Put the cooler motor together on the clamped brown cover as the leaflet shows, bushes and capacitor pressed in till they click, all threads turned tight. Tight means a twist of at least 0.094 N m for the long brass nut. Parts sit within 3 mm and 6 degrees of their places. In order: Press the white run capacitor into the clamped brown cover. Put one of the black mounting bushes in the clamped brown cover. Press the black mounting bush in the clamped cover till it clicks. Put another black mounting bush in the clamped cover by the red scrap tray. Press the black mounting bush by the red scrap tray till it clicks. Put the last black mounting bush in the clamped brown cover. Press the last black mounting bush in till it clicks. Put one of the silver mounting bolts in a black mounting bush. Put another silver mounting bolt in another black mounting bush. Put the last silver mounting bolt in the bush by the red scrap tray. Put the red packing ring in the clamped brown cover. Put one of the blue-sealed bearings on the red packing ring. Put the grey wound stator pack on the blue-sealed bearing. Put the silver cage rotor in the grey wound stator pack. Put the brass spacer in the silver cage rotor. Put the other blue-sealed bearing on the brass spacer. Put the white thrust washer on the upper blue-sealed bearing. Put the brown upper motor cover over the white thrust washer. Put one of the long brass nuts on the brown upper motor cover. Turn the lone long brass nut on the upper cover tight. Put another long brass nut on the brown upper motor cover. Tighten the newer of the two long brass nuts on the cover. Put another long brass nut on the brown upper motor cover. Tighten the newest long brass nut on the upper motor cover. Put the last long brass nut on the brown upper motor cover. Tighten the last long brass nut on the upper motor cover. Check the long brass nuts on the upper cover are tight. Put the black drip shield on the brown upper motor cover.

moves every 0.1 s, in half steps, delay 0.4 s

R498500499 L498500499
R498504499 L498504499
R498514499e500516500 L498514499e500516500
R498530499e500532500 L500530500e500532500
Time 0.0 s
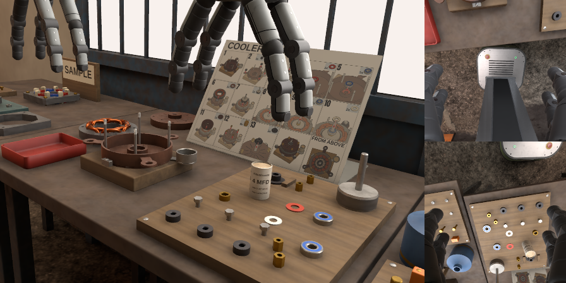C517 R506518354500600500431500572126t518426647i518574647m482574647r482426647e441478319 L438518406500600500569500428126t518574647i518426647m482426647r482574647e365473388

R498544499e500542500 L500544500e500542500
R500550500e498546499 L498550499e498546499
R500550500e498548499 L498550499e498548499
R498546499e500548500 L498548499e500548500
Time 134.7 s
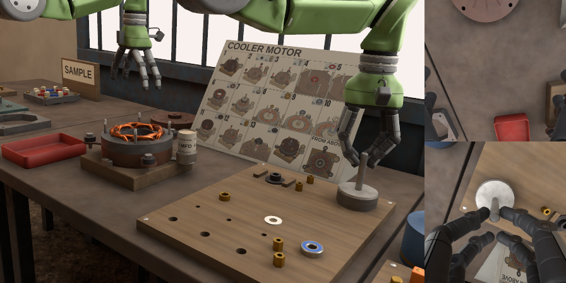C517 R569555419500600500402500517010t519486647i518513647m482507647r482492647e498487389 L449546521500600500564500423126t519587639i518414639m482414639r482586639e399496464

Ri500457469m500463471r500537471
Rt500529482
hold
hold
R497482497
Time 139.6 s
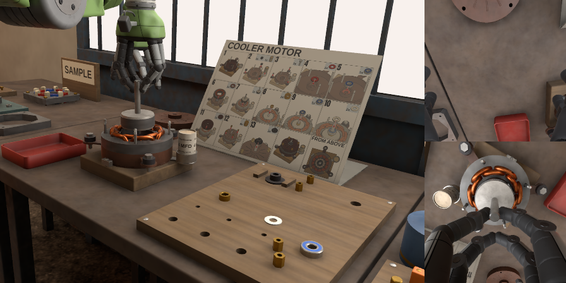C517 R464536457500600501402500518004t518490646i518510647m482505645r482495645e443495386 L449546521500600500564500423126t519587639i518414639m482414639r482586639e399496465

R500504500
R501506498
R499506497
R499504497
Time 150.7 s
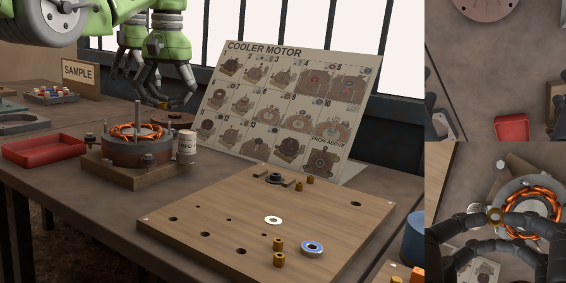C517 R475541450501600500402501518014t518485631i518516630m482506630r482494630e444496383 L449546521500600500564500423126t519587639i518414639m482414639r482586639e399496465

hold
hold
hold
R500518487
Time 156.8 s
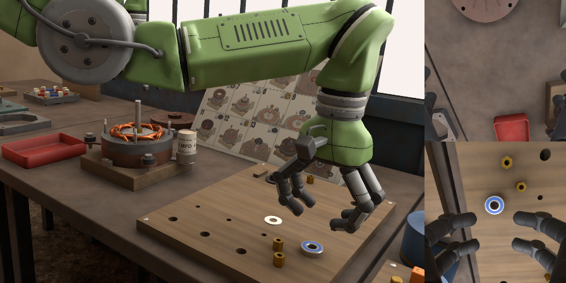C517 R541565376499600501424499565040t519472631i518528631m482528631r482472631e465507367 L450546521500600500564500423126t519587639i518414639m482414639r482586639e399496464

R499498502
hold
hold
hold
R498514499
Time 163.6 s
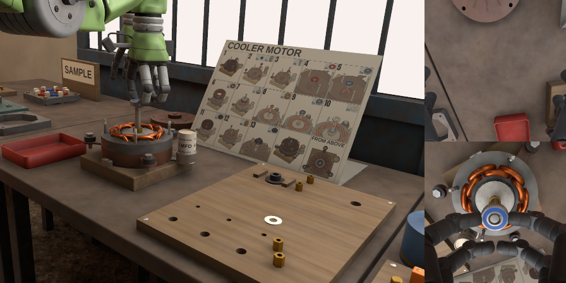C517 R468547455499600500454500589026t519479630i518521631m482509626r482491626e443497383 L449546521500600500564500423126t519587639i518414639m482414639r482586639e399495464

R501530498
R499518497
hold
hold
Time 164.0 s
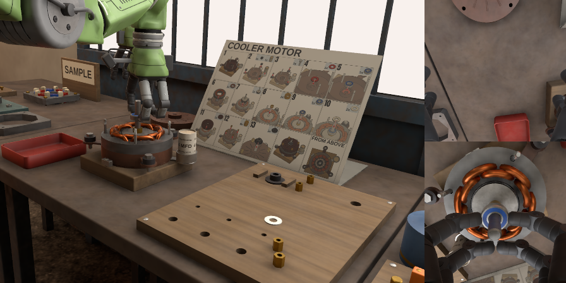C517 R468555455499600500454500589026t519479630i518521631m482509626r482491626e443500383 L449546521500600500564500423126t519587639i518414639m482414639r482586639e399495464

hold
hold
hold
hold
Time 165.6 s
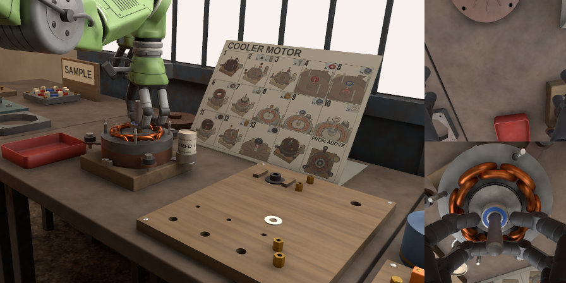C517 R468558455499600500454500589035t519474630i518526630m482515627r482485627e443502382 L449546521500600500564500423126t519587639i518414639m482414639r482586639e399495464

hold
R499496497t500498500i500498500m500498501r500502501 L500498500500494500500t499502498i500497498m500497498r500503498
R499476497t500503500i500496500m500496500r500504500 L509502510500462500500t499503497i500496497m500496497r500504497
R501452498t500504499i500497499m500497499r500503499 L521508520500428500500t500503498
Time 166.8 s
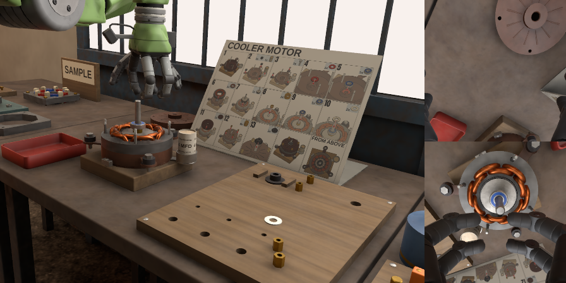C517 R470541453500600501454499589027t519478629i518520628m482519629r482481629e443495382 L457549530500600500600500504126t519590637i518410637m482410636r482590636e406499472

R589544417m500501500 L526510528502402501500
R587542416 L526510528500402500500
R586542418 L526508528501402498500
R588544418 L524508529503402499500
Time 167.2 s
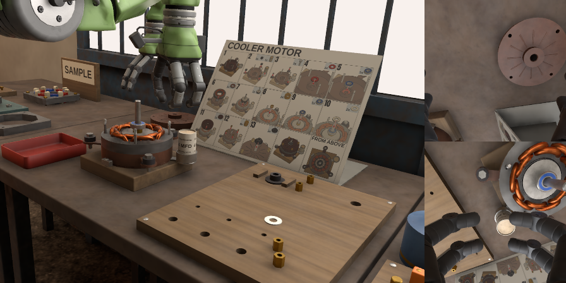C517 R487544438499600501454499589031t519476631i518524630m482523630r482477630e445498376 L463551536500600500572500569126t519590637i518410637m482410636r482590636e411499479

R586544418 L524508529503402499500
R586542418 L526508528503402499500
R585540420 L525508526500408500500
R581540425 L522508522501418498500
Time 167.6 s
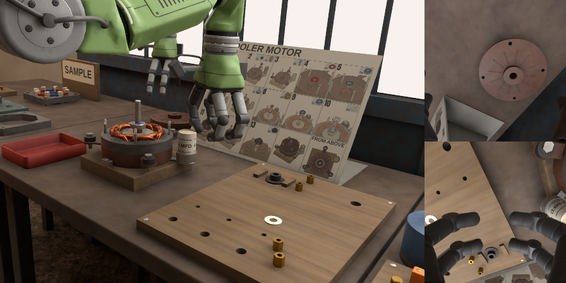C517 R505553420498600501454499589032t519476631i518524630m482524630r482476630e447503372 L468554543500600499507501600126t519590637i518410637m482410636r482590636e417499485

R564532438 L512504515503450499500
R546520455 L503500503503482499500
R523510476499500496500e515514499 Le500498500
L497498497500500500500
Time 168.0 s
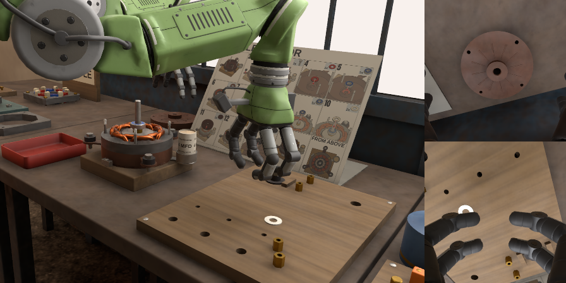C517 R526563402498600501454499589032t519476631i518524630m482524630r482476630e456508371 L475556550500600500435500576126t519590637i518410637m482410636r482590636e423496492

R499498497 L496496499
hold
R500504500
R500524500
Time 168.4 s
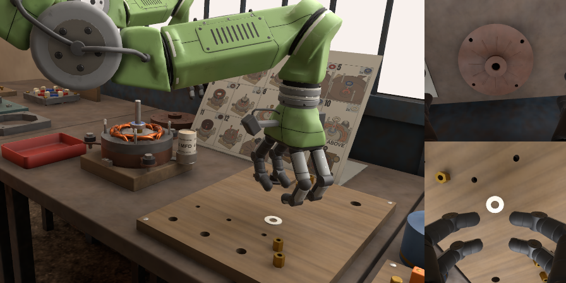C517 R532566396499600501454499589032t519476631i518524630m482524630r482476630e459510371 L475557550500600500429500570126t519590637i518410637m482410636r482590636e424496492

R500544500498500499500
R500550500
R498546499
R496528499
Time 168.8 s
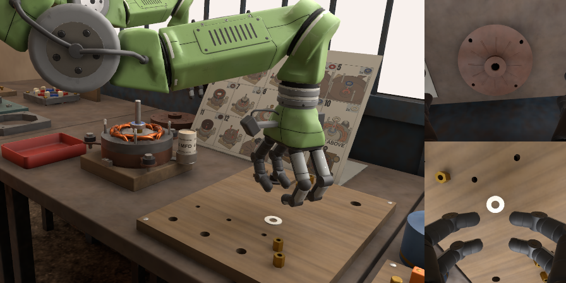C517 R532567396500600500454500589032t519476631i518524630m482524630r482476630e459511371 L475556551500600500429500570126t519590637i518410637m482410636r482590636e424495493

R498508499
hold
hold
Rt500503500i500498501m500498501r500502501
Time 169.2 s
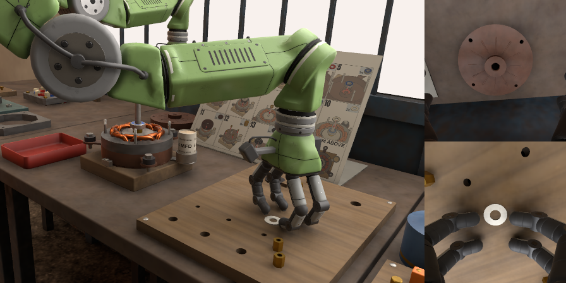C517 R532577396500600499454501589032t519476631i518524630m482524630r482476630e459513371 L475556551500600500429500571126t519590637i518410637m482410636r482590636e424495493

Rt500509500i500492501m500492501r500508501
Rt500509500i500491500m500491500r500509500
R496500499t500501499i500497499m500497499r500503499
Rt500501498i500496498m500497498r500503498
Rt500502498i500496497m500499498
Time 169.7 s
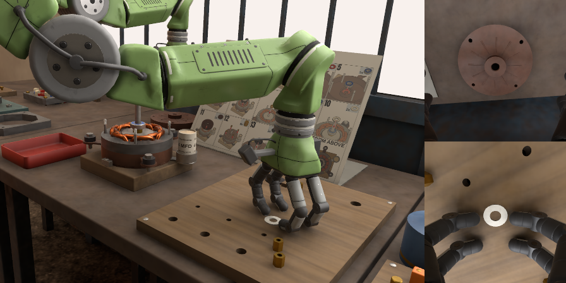C517 R532577396500600499454501589031t519476631i518523630m482524630r482477630e459514371 L475556551500600500429500571126t519590637i518410637m482410636r482590636e424495493

Rt500504499i500495499m500497499r500503499
hold
Rt500504499i500494498r500502499
hold
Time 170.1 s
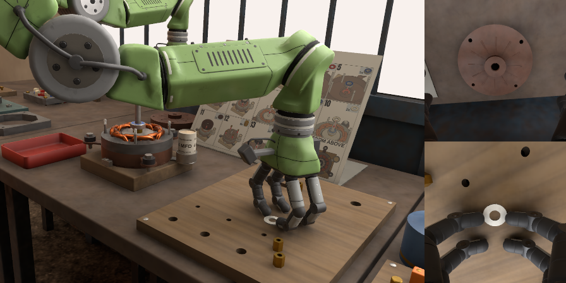C517 R532577396500600499454501589022t519481630i518519630m482517629r482484630e459514371 L475556551500600500429500570126t519590637i518410637m482410636r482590636e424495493

R498502499
hold
hold
hold
hold
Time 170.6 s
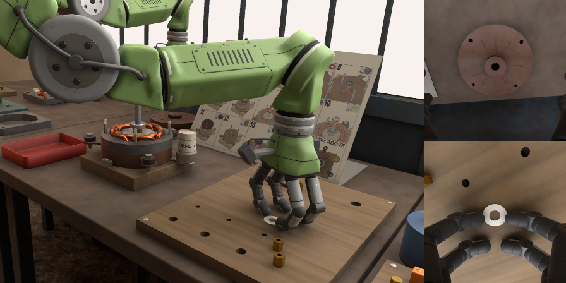C517 R532577396500600499454501589022t519481631i518519631m482514628r482487628e459514371 L475556551500600500429500571126t519590637i518410637m482410636r482590636e424495493

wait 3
R498488499
R495474502
R479456518
R457446538
R437444559
R424448571
R420452578
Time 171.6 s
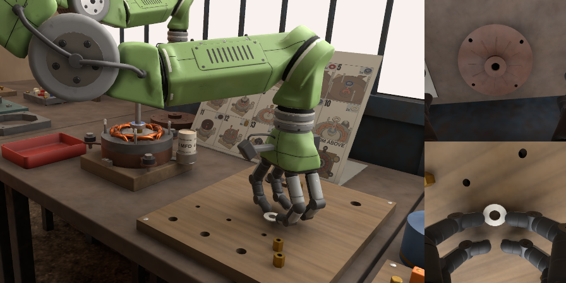C517 R532575396500600499454501589022t519481631i518519631m482514628r482487628e459513371 L475556551500600500429500571126t519590637i518410637m482410636r482590636e424495493

R419456580
R417456579
R417456579
R417456579
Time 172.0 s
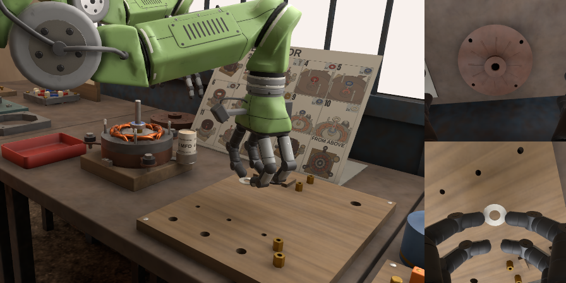C517 R520563408501600499454501589021t519481631i518519631m482514628r482487628e452510372 L475556551500600500429500570126t519590637i518410637m482410636r482590636e424495493

R415456578
R415456578
R417456581504500501500
R419456580
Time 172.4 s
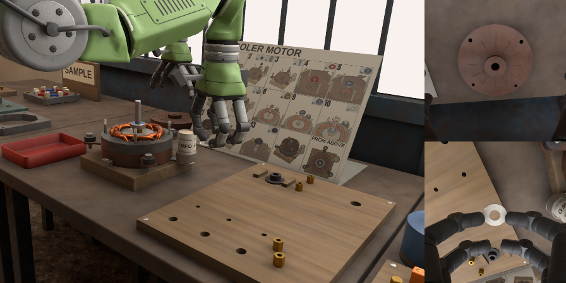C517 R503554425501600499454501589021t519481631i518519631m482514628r482487628e447505373 L475556551500600500429500570126t519590637i518410637m482410636r482590636e424495493

R424458573501500503500
R438466557
R454474539
R476486519
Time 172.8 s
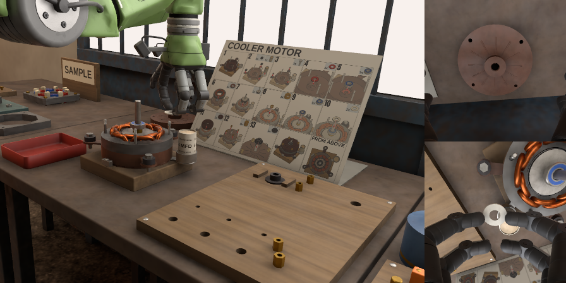C517 R485545443501600500454501589021t519481631i518519631m482514628r482487628e445499378 L475556551500600500429500571126t519590637i518410637m482410636r482590636e424495493

R492494506
hold
hold
R493516491
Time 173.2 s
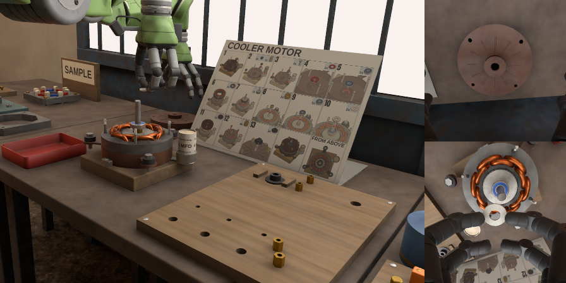C517 R472538455501600499454501589021t519481631i518519631m482514628r482487628e445493385 L475556551500600500429500571126t519590637i518410637m482410636r482590636e424495493

R486532486502500501500
R487532489
R492524493
R497518497
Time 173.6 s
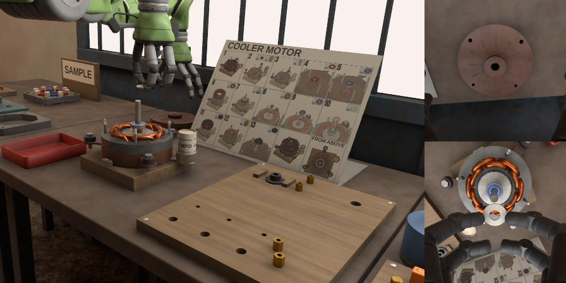C517 R471537456500600500454500589021t519481631i518519631m482514628r482487628e445492386 L475556551500600500429500571126t519590637i518410637m482410636r482590636e424495493

R499518497
R501520498
R499526497
R499530497
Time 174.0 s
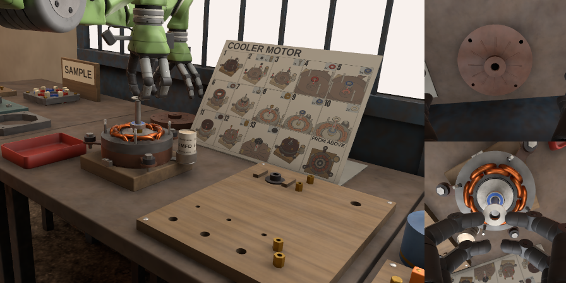C517 R468544455500600501454500589021t519481631i518519631m482514628r482487628e443496383 L475556551500600500429500570126t519590637i518410637m482410636r482590636e424495493

R499530497
R501528498500500500500
R499526497
R499518497
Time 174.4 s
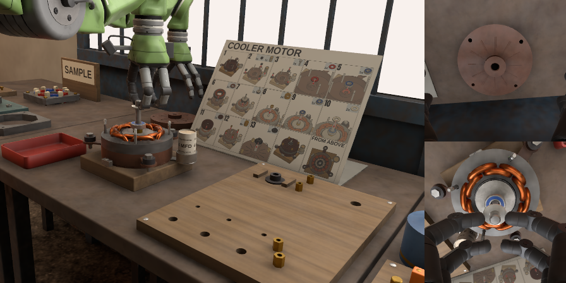C517 R468548455500600500454500589021t519481631i518519631m482514628r482487628e443498382 L475556551500600500429500571126t519590637i518410637m482410636r482590636e424495493

hold
hold
hold
Rt500502499i500497499
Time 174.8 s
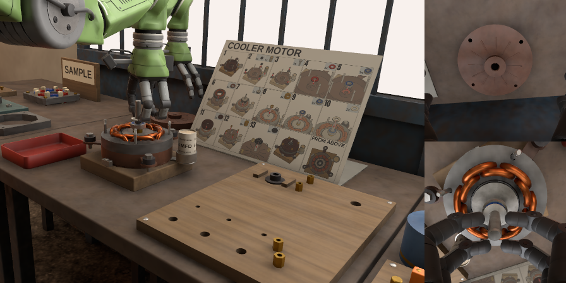C517 R468555455500600500454500589021t519481631i518519631m482514628r482487628e443501382 L475556551500600500429500571126t519590637i518410637m482410636r482590636e424495493

R499496497t500499500i500499500
Ri500501500m500501500r500499500
Rt500498500i500502500m500502500r500498500
Rt500497500i500504500m500505501r500494501
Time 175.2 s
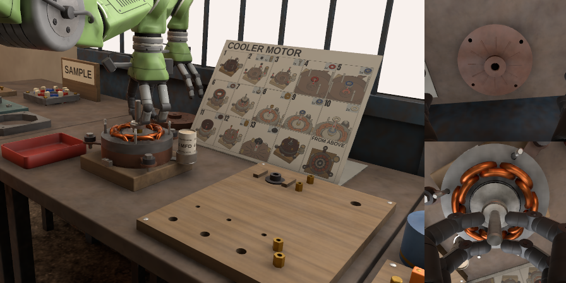C517 R468556455500600500454500589021t519481631i518519631m482514628r482487628e443501382 L475556551500600500429500571126t519590637i518410637m482410636r482590636e424495493

Rt500495500i500505500m500508502r500491502
Rt500497500m500508502
Ri500502500r500495501
Rr500497501
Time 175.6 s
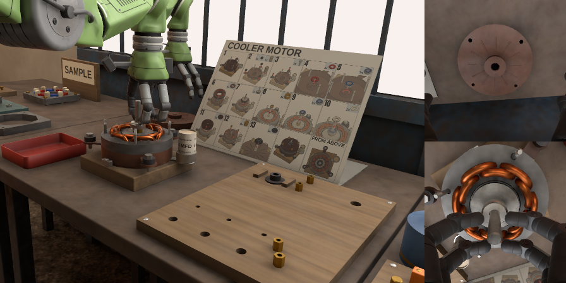C517 R468555455500600500454500589024t519480631i518520631m482515628r482486628e443501382 L475556551500600500429500571126t519590637i518410637m482410636r482590636e424495493

R501496498 L499502497
R501474498e502500505 L499520497e502498501
R501452496 L499540497
R504438495500502500500 L501554498
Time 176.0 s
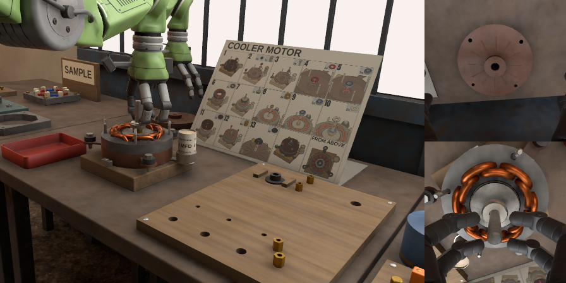C517 R468555455500600500454500589032t519476631i518524631m482523630r482477630e443501382 L475556551500600500429500571126t519590637i518410637m482410636r482590636e424495493

R513436492500506500500 L499560497
R548460479501522498500 L499556497
R585492464501538496500 L499550496
R607514455502546494500 L501542496
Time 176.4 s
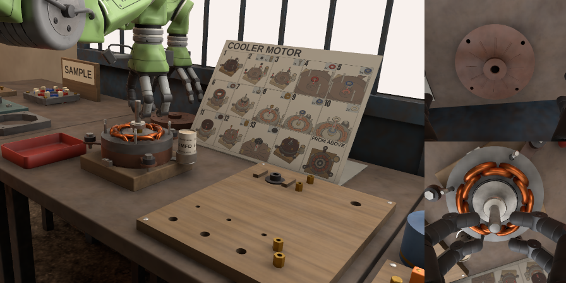C517 R468548455500600501454500589032t519476631i518524631m482524631r482476631e443499383 L475563551500600500429500571126t519590637i518410637m482410636r482590636e424496493

R615528451501550492500 L501534498
R617534450499552491500 L499520497
R617534450499552491500
R615534451500552489500
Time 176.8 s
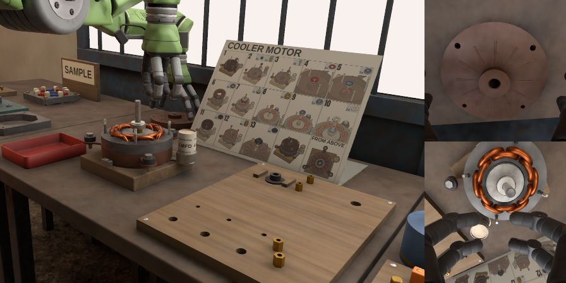C517 R481542450502600501472499596032t519476631i518524631m482524631r482476631e446497381 L475575551499600500429500570126t519590637i518410637m482410636r482590636e425496494

R615534451500552489500
R615534451500552489500e552514516 Le502496501
R614534453497552490500
R611536454497550490500
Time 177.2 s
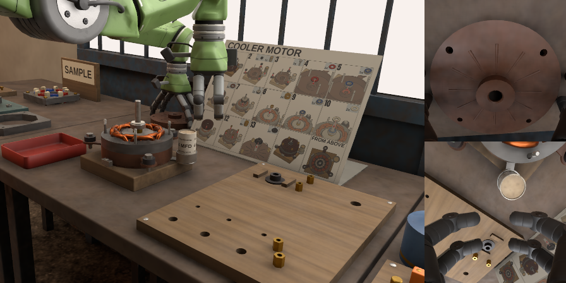C517 R504549441506600499506500600032t519476631i518524631m482524631r482476631e452499382 L475579551500600500429500570126t519590637i518410637m482410636r482590636e426496495

R606532457497548490500
R585524464496540492500
R560516474496528492500
R530508487499514496500
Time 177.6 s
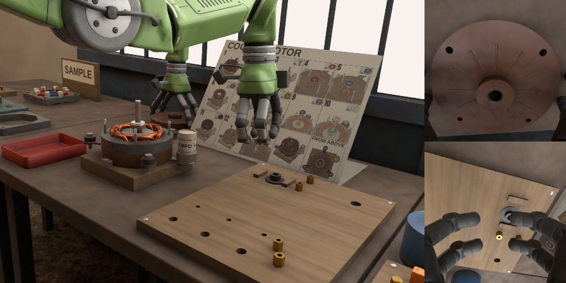C517 R531557429510599494547501588032t519476631i518524631m482524631r482476631e466500386 L475579551500600500429500570126t519590637i518410637m482410636r482590636e425496495

R508502496501504496500
hold
hold
hold
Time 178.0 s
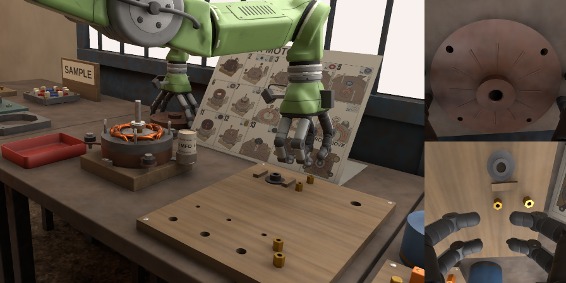C517 R547562423511599488567501574032t519476631i518524631m482524631r482476631e475498388 L475579551500600500429500571126t519590637i518410637m482410636r482590636e425496494

hold
hold
hold
R498498499
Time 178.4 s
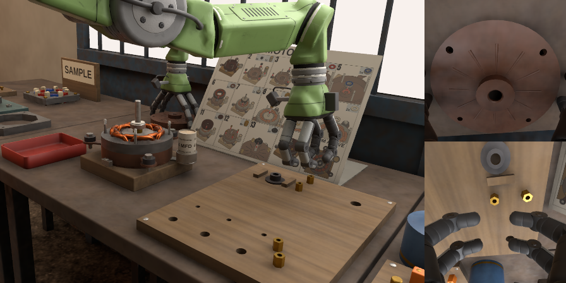C517 R548563422513599489569500572032t519476631i518524631m482524631r482476631e475498388 L475579551500600500429500571126t519590637i518410637m482410636r482590636e425496495

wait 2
L499498496
Lt500493504i500506504m500506504r500494504
L497498497
Lt500495504i500506504r500495504
Lt500497502i500505503m500505503r500496503
Lt500497502i500505503m500504503r500495503
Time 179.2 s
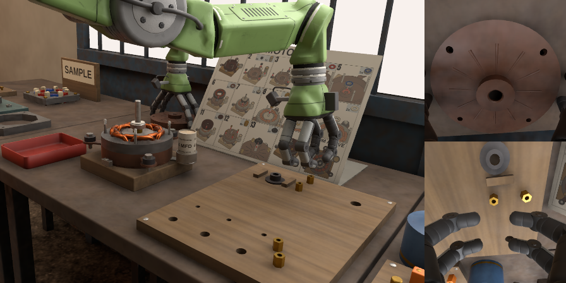C517 R548563423513599489569500573032t519476631i518524631m482524631r482476631e475498388 L475579551500600500429500571126t519590637i518410637m482410636r482590636e425496494

Lt500496502i500505503m500504503r500494504
Lt500497502i500504503m500504503r500499501
Lt500501499i500501500m500502501r500497501
Lt500491503i500517506m500518506r500480507
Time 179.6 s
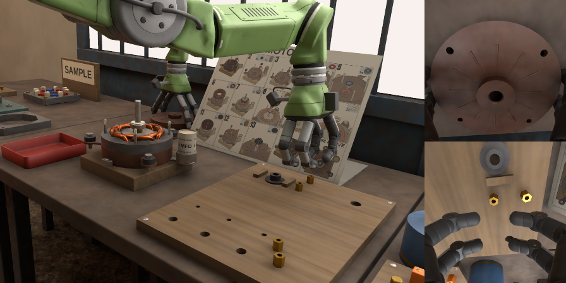C517 R548563423513599489569500573032t519476631i518524631m482524631r482476631e475498388 L475579551500600500429500570126t519583641i518417641m482416641r482584641e425496494

Lt500478507i500536509m500536509r500462510
Lt500470508i500548508m500548508r500450509
hold
Lr500451508
Lt499471507r500452508
Lt499472507
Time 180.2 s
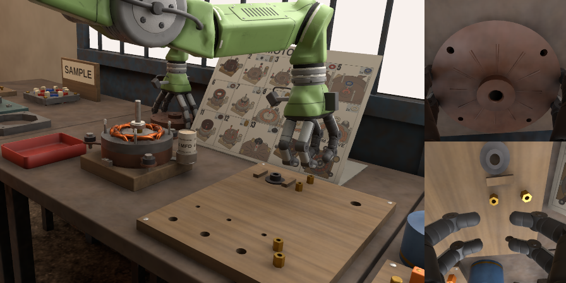C517 R548563423513599489569500573032t519476631i518524631m482524631r482476631e475498388 L475579551500600500429500571126t519578643i518423644m482423644r482579643e425496494

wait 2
Rt500498502i500502502m500502502r500498502
Rt500488510i500512511m500513511r500487511
Rt500470516i500530516m500531516r500469516
Rt500461513i500537513m500538513r500463513
Rt500465504i500532505m500531505r500469505
Rt500480499i500522500m500521500r500479500
Ri500511499r500489499
